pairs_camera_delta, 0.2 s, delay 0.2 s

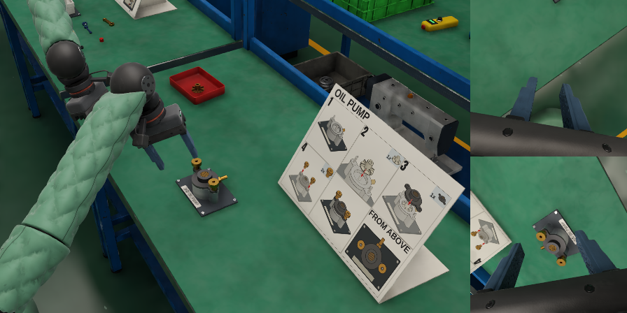R -129 3 1216, 35 69 63, -93 33 16, 70. L -327 -62 1396, 33 79 51, -31 61 -73, 32. Camera 966, -1 -78 -63

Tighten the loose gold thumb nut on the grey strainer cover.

done
